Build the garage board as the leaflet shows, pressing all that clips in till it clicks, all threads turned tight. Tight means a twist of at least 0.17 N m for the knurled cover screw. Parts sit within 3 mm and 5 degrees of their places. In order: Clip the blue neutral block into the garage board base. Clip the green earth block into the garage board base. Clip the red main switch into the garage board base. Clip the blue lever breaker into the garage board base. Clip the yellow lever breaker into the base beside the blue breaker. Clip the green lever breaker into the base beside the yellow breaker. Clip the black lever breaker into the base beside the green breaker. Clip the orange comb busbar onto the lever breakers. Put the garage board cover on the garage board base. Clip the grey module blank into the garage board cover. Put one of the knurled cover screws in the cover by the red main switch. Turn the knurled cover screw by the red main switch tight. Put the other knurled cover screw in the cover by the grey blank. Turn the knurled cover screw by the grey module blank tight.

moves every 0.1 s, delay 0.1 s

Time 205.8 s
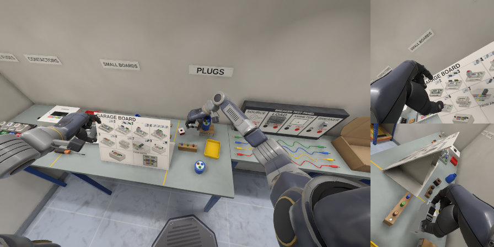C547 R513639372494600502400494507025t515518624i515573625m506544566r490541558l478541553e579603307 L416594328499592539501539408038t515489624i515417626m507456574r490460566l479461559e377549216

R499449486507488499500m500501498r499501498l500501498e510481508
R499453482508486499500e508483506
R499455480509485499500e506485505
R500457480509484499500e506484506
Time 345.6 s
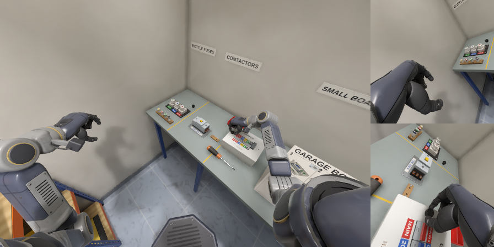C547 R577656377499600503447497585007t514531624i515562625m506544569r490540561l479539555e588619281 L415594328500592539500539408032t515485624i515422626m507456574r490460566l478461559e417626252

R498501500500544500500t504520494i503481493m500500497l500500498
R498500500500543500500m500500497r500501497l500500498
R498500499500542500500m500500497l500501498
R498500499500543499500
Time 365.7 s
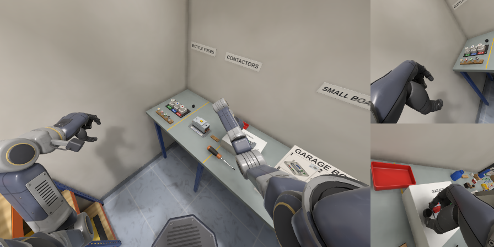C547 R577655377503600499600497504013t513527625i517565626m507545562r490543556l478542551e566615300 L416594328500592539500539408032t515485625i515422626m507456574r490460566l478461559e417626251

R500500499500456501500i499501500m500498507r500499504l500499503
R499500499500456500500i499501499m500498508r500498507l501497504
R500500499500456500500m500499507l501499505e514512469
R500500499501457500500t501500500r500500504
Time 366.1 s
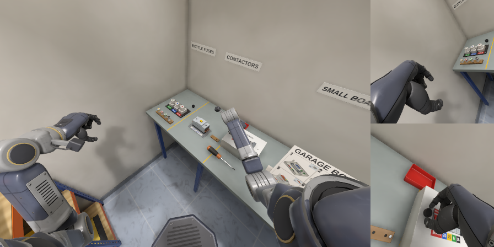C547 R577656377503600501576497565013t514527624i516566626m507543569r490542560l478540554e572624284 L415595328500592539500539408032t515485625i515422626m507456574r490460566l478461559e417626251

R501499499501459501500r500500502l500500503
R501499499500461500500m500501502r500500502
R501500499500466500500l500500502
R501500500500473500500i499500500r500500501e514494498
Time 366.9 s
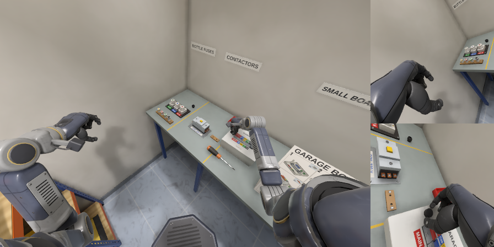C547 R577657378501600503498497600014t515527625i515567625m507544574r490540566l479539559e581625275 L415595328500592539500539408032t515485624i515422626m507456574r490460566l478461559e417626252

hold
Rt500506500i500496500
R501500500
Ri500496500
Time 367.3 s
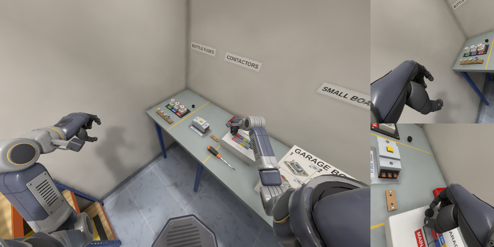C547 R577657378501600503499497600009t515530625i515565625m507544574r490540566l479539559e581625275 L415595328500592539500539408032t515485625i515422626m507456574r490460566l478461559e417626252

R501499500500502500500t500500499i501495500
R501499500500507500500t500506498i500496499
R501500500500513500500t501514496i502490497m500500498r500500498l500500498
R500501499500522500500t502522493i503484494m500500497r500500497
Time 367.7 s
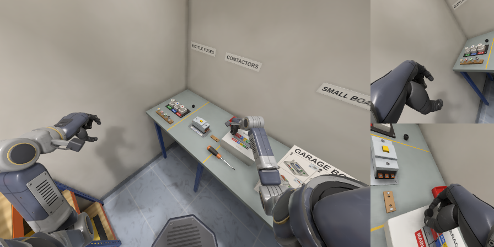C547 R577657378501600503506497600009t515529624i515562625m507544574r490540566l479539559e581625275 L415595328500592539500539408032t515485625i515422626m507456574r490460566l478461559e417626252

R500500499501529500500t502523493i503483494m500500497l501500497
R500500499501529499500t504522493m500500497r500500497
R501500500500525499500m500500497r500500497l501501497
R502499500500515500500t508521494m500500497
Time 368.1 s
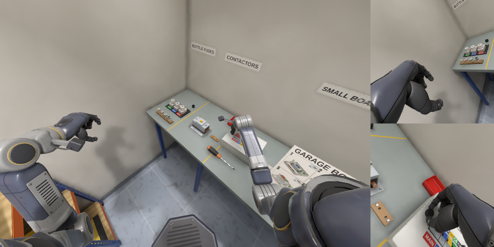C547 R577657378503600502548497588006t511531624i517561625m507544569r490540561l479539556e575627278 L416595328500592539500539408032t515485625i515422626m507456574r490460566l478461559e418626252

Rt509521493m500500497r500500497l500500498
R501500499500501500500t510521493m500500497l500500498
Rm500500497r500501497l500500498
hold
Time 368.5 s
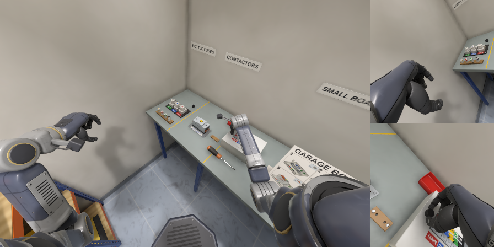C547 R577657378503600503552497586006t511531624i517561625m507544566r490540559l479540553e575626278 L415595328500592539500539408032t515485624i515422626m507456574r490460566l478461559e417626252

R501499499t508516496i501488496m500500498
R501497499t502506499i500496499m500500501r500500501
R502495499500499500500t500499500i500501500r500499501l500500501
R501495498500493500500t500498500i500502500r500499501
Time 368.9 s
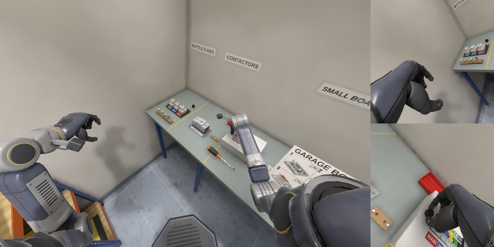C547 R577657378502600502551497586008t511530624i517562625m507544565r490541558l479540552e575626278 L415595328500592539500539408032t515485625i515422626m507456574r490460566l478461559e417626251

R501495498500485500500t500497500i500503500e508499495
R499498498500476500500e512499493
R499499499500471501500m500500501r500500501
R500499499500472501500t502499500i499501500m500500504r500500503l501499502
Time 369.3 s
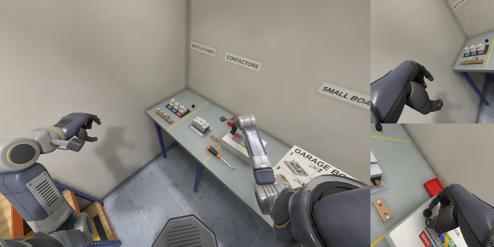C547 R577655378502600503521497598013t511527625i516565625m507544566r490540559l478540553e579626276 L415594328500592539500539408032t515485624i515422626m507456574r490460566l478461559e417626252

R500500500501476500500m500500505r500500503
R500502499501486500500t503500500i499501500m500500505r500500504l501499503
R500504498m500499503r500501503l500500502
Rm499500502r500501503l500500502
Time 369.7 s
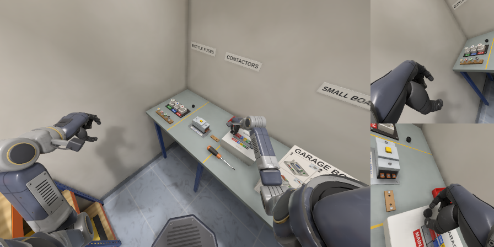C547 R577656378501600504499496600013t513526625i516566625m507544571r490540562l479539556e581625275 L415594328500592539500539408032t515485625i515422626m507456574r490460566l478461559e417626252

Rm499500502r500500502l500500502
R500500499r500500502
Rm500500502l500500502
Rt501500500
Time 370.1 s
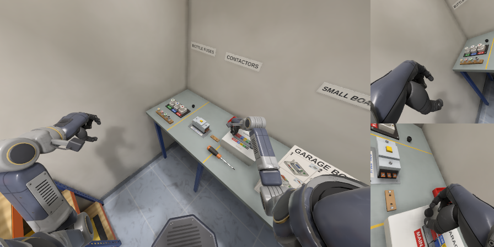C547 R577657378501600504499497600013t514527625i515567625m506543574r490540566l479539559e581625275 L415594328500592539500539408032t515485625i515422626m507456574r490460566l478461559e417626252

hold
R500500499500502500500
R500501500500506500500
R499501500500507500500
R499500499500504500500
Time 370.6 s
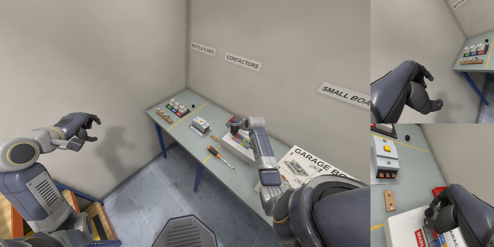C547 R578657378501600503503497600013t515526625i515567625m506543574r490540566l479539559e580626275 L415594328500592539500539408032t515485625i515422626m507456574r490460566l478461559e417626252

hold
hold
Rt500501500
hold
R501500499
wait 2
Rt500506500i500496500
hold
Ri500495500
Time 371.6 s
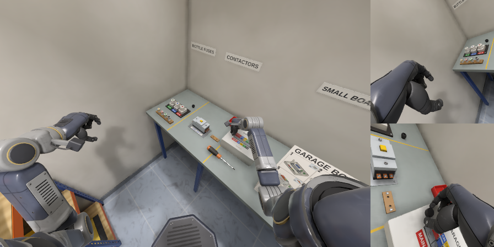C547 R578657378501600503506497600012t515528625i515566625m506543574r490540566l479539559e580626275 L415594328500592539500539408032t515485624i515422626m507456574r490460566l478461559e417626252

Rt500502499i500499500
Rt501515496i502487496m500500498r500500499l500501499
Rt502527489i504475489m500500497r500500497l501500497
Rt504536484i506467484m500500497
Rm500500497r500500497l501501497
R500500500500502500500t504532487i506471487m500500497r500500497l501501497
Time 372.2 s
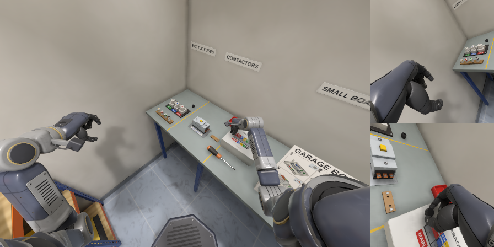C547 R578657378501600503506497600006t515532624i515562625m506543572r491540563l479539557e580626275 L415594328500592539500539408032t515485625i515422626m507456574r490460566l478461559e417626252

R500500500500505500500t504534484i506468484m500500497
R499500500500510500500m500500497r499500497l500500498
R499500500501515500500i506469485m500500497r499500497l500500498
R499500500501514500500m500500497l500500498
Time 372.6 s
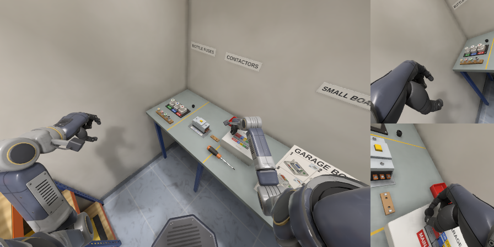C547 R578657378501600502514497599006t514532624i516562625m506544568r490540560l479540554e579626275 L415594328500592539500539408032t515485625i515422626m507456574r490460566l478461559e417626252

R500500500500508499500
Rt508534484m500500497r500501498l500501499
hold
hold
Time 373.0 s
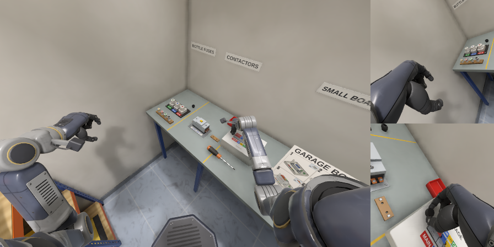C547 R578657378502600503527497596006t511532624i516561625m506544565r490540558l479540552e577627276 L416594328500592539500539408032t515485625i515422626m507456574r490460566l478461559e417626252

R500499500500511500500t510535484m500501499r500502499l500501499
R500499500500521500500
R500499501501516500500
R500499500501507500500
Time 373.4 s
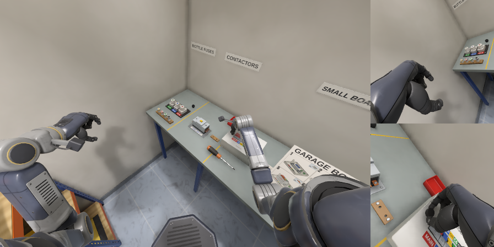C547 R577657378502600502541497591006t510532624i517561625m506544563r490542556l478542551e575627277 L415594328500592539500539408032t515485625i515422626m507456574r490460566l478461559e417626252

Rt513535484i505470485
hold
R501499499500502500500
R501499500500512500500t514535484
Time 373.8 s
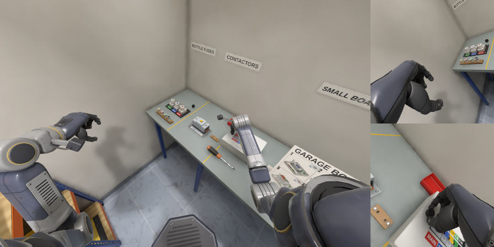C547 R577657378502600503547497588006t510532624i516561625m506545563r490543556l478542551e575627278 L415594328500592539500539408032t515485625i515422626m507456574r490460566l478461559e417626252

R501499500500520500500e498495514
R500499499500515499500t516535483
R500499499500506499500
hold
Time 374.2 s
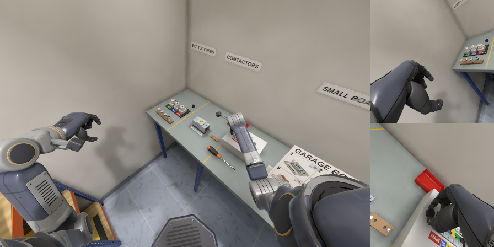C547 R577657378503600502563496578006t509532624i517561625m506545563r490543556l478542551e574626281 L416594328500592539500539408032t515485625i515422626m507456574r490460566l478461559e417626252

R501499499t518535483
R501499499500502500500
R501499500500512500500
R500499500500520500500
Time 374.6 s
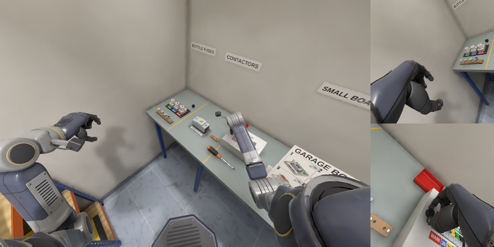C547 R577657378503600502564496577006t510532624i517561625m506545563r490543556l478542551e574625281 L415594328500592539500539408032t515485625i515422626m507456574r490460566l478461559e417626252

R500499500500515500500t519536483i505471486
hold
hold
R501499499500506500500
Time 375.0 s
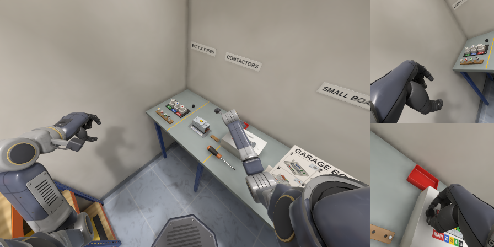C547 R577657379503600501578497563006t510532624i516561625m506545563r490543556l478542551e572624285 L416594328500592539500539408032t515485624i515422626m507456574r490460566l478461559e417626252

R501499499500511500500
R500499499500509500500t520536482i506472487
R500499499
hold
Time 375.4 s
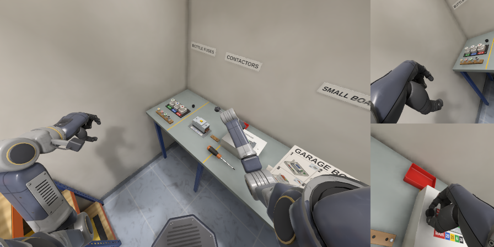C547 R578657379503600501583497555006t510532624i516561625m506545563r490543556l478542551e571623287 L415594328500592539500539408032t515485625i515422626m507456574r490460566l478461559e417626252

hold
R500499499500506500500
R500499500500511500500
hold
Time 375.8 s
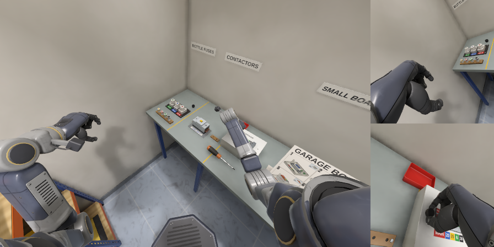C547 R577657379503600501586497551006t511532624i515561625m506545563r490543556l478542551e570622290 L415594328500592539500539408032t515485625i515422626m507456574r490460566l478461559e417626252

R500499499500504500500
R500499499500502500500
R500499499
hold
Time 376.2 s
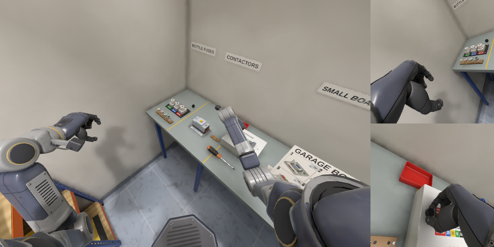C547 R578657379503600500589497546006t513531624i515561625m506545563r490543556l478542551e570622290 L415594328500592539500539408032t515485625i515422626m507456574r490460566l478461559e417626252

R500499499500506500500
R500499499500511500500
R500499500500508499500
hold
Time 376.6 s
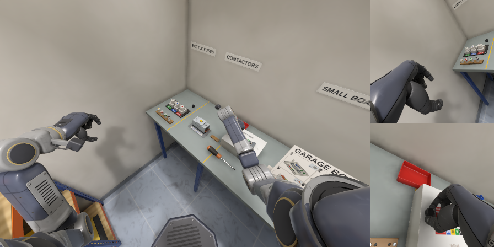C547 R578657379503600500592497540006t514532624i515561625m506545563r490543556l478542551e569621292 L415594328500592539500539408032t515485624i515422626m507456574r490460566l478461559e417626252

R500499499501502500500
hold
hold
Rt513528488i504478491
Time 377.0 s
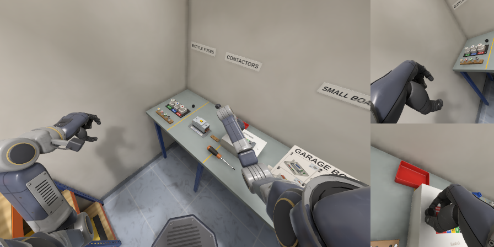C547 R578657379503600500593497537007t514531624i515562625m506545563r490543556l478542551e569621292 L415594328500592539500539408032t515485625i515422626m507456574r490460566l478461559e417626252

Rt505510498i501492498
R500498499t500499500i500501500
Rt501498500i500502500
R500499499t501497500i500503500
Rt501497500i500503500
Rt501495500i500505500m500501503r500500503l500498504
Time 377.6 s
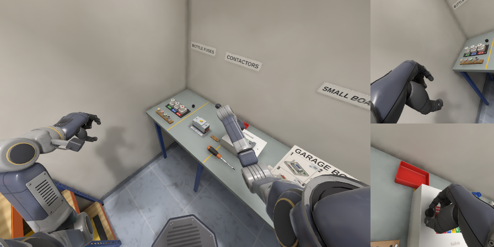C547 R578657379503600500593497537012t514528625i515565625m506545563r490543556l478542551e569621292 L415594328500592539500539408032t515485625i515422626m507456574r490460566l478461559e417626252

Rt500494500i499506500m500500506r500499504l500499503
R500498499t500496500i499504500r500498507l501498506
R500497499i500502500m500500506l501500503
R500497499r500501503l500500503
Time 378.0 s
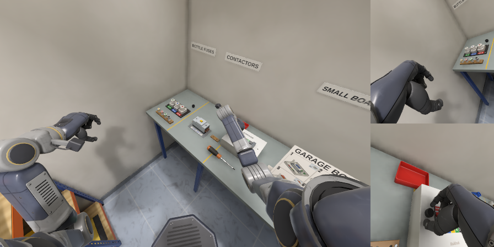C547 R578657379503600500593497536020t514523625i515571625m507544568r490541562l478540556e569620293 L415594328500592539500539408032t515485625i515422626m507456574r490460566l478461559e417626252

R500494499r500500502l500500502
R500488499500499500500m500500502r500500502l500499503
R499480498501497500500
R496468497503493499500r500499501e507498499
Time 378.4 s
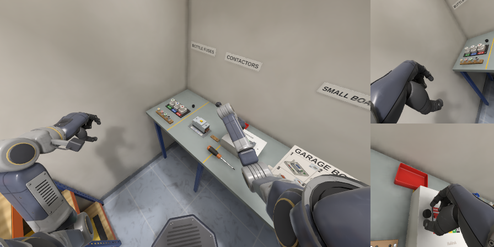C547 R577652379503600501592497538020t514522625i515571625m507545572r490541565l478539559e570620293 L416594328500592539500539408032t515485625i515422626m507456574r490460566l478461559e417626252

R492462496505489498500m500499501r500499501
R489468495506485498500
R488476495507483497500m500499501
R488479495507482497500
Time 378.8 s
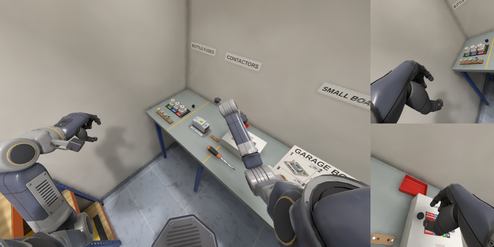C547 R574639378505599509584491554020t514522625i515571625m507544573r490540566l478539560e572621290 L415595328500592539500539408032t515485625i515422626m507456574r490460566l478461559e417626252

R488480495507482497500
R488480495507483497500
R487480495507483497500
R487479496506482497500
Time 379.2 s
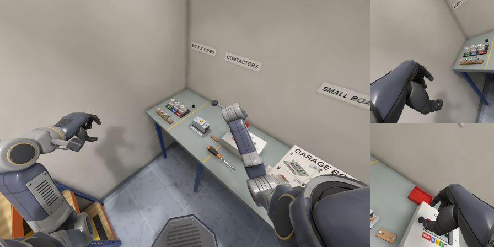C547 R567629376506597523564479574020t514522625i515571625m507543574r490540566l478539560e573626282 L415595328500592539500539408032t515485625i515422626m507456574r490460566l478461559e417626252

R487479496505482497500e506502491
R488479495505482497500e507501493
R488479495504481497500e507500495
R487478496503481496500
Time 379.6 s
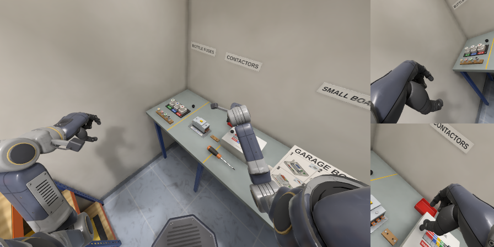C547 R562621375504595530543471586020t514522625i515571625m507543574r490540566l478539560e575626279 L415594328500592539500539408032t515485625i515422626m507456574r490460566l478461559e417626252

R486477496503482496500
R486477496502482496500
R487477495501481495500
R487477495500481495500
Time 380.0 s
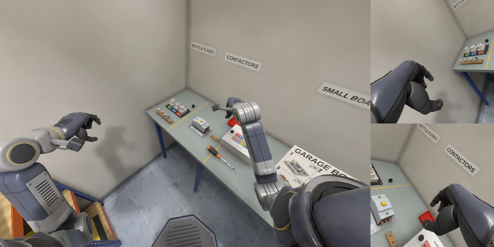C547 R555610373501594535511466593020t514522625i515571625m507543574r490540566l478539560e579624280 L415594328500592539500539408032t515485625i515422626m507456574r490460566l478461559e417626252

R487477496500482495500
R487478496500483496500
R489481496500485496500
R492485497500489497500
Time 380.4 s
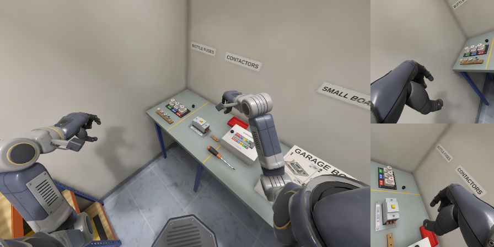C547 R550601372499594534485466593020t514522625i515571625m507543574r490540566l478539560e584618286 L415594328500592539500539408032t515485625i515422626m507456574r490460566l478461559e417626252

R494490498500493498500e508490508
R497495499
R500498499500499500500
hold
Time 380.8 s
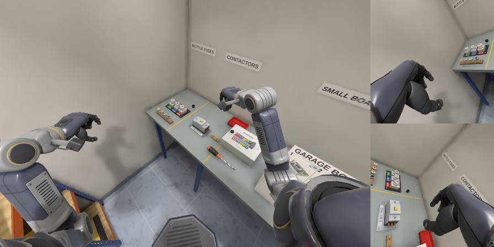C547 R548598372499594534478466592020t514522625i515571625m507543574r490540566l478539560e586616288 L415594328500592539500539408032t515485625i515422626m507456574r490460566l478461559e417626252

hold
B500499500
B498496498
B494490496
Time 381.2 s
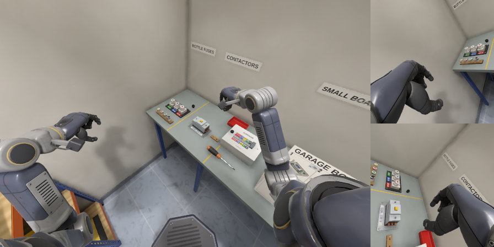C547 R548598372499594534478466591020t514522625i515571625m507543574r490540566l478539560e587616288 L416595328500592539500539408032t515485625i515422626m507456574r490460566l478461559e417626252

B490482493
B486475490
B483469488
B479464486
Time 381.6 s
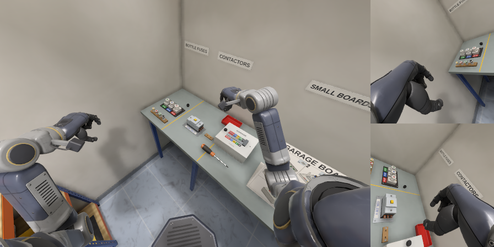C547 R549598372499594534478466592020t514522625i515571625m507543574r490540566l478539560e587616288 L416595328500592539500539408032t515485625i515422626m507456574r490460566l478461559e418626251

B476459483
B474455481
B472450480
B469447479
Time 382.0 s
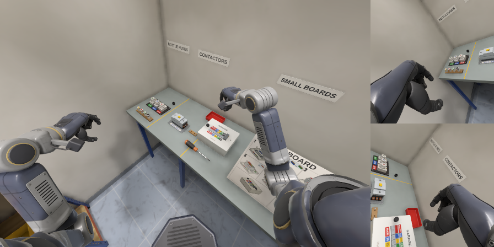C547 R548598372499594534478466592020t514522625i515571625m507543574r490540566l478539560e584616290 L416595328500592539500539408032t515485625i515422626m507456574r490460566l478461559e415626252

B467444477
B466441476
B465439475
B464439475
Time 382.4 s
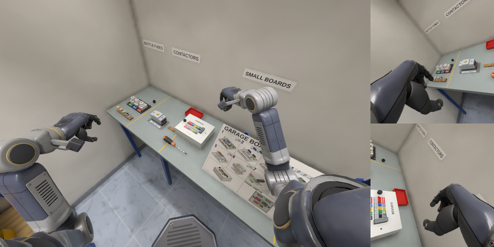C547 R548598372499594534478466591020t514522625i515571625m507543574r490540566l478539560e582616290 L416595328500592539500539408032t515485624i515422626m507456574r490460566l478461559e414626252

B464439475
B465439475
B466441476
B467443477
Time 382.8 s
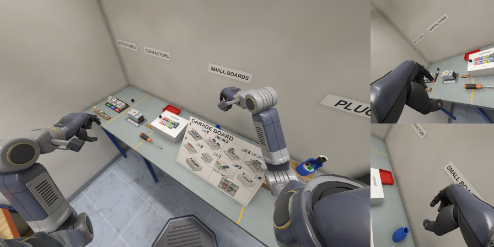C547 R548598372499594534478466591020t514522625i515571625m507543574r490540566l478539560e582616290 L415594328500592539500539408032t515485624i515422626m507456574r490460566l478461559e413626252

B469446478
B471449479
B473453481
B475457483
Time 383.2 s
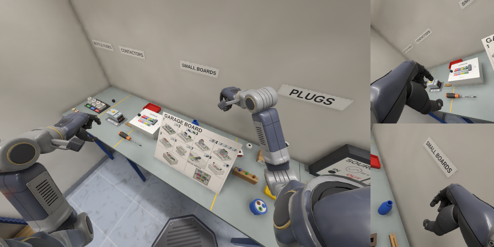C547 R548598372498594534478466591020t514522625i515571625m507543574r490540566l478539560e582616290 L415594328500592539500539408032t515485625i515422626m507456574r490460566l478461559e414626252

B478462485
B482468487
B486474489
B489480492
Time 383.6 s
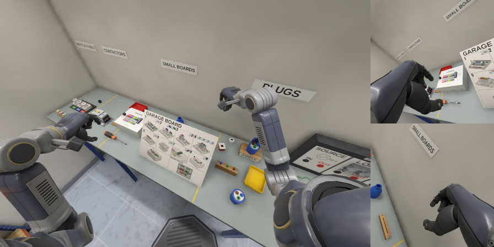C547 R548598372498594534478466591020t514522625i515571625m507543574r490540566l478539560e583616290 L415594328500592539500539408032t515485625i515422626m507456574r490460566l478461559e414626252

B492487495
B496493497
hold
hold
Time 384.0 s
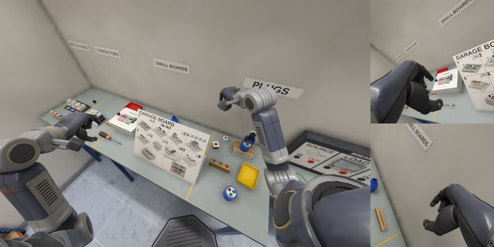C547 R548598372498594534478466591020t514522625i515571625m507543574r490540566l478539560e585616289 L415594328500592539500539408032t515485625i515422626m507456574r490460566l478461559e416626252

hold
hold
hold
hold
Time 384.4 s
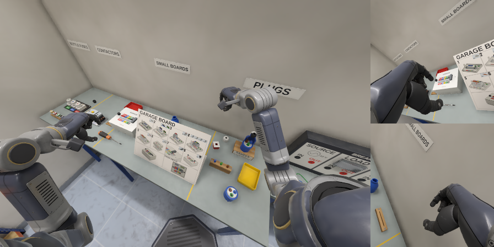C547 R548598372499594534478466592020t514522625i515571625m507543574r490540566l478539560e587616288 L416595328500592539500539408032t515485625i515422626m507456574r490460566l478461559e418626251

hold
hold
R499500499
R497503498500497499500
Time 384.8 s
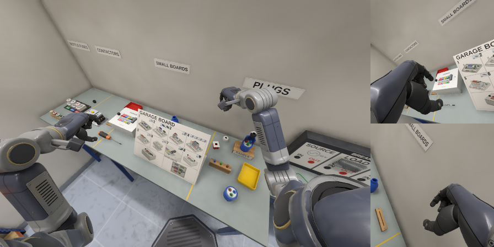C547 R548598372499594534478466592020t514522625i515571625m507543574r490540566l478539560e586616288 L415594328500592539500539408032t515485625i515422626m507456574r490460566l478461559e417626252

R495508498500493498500
R492513497501489497500
R488517497501485496500
R486520497500483495500
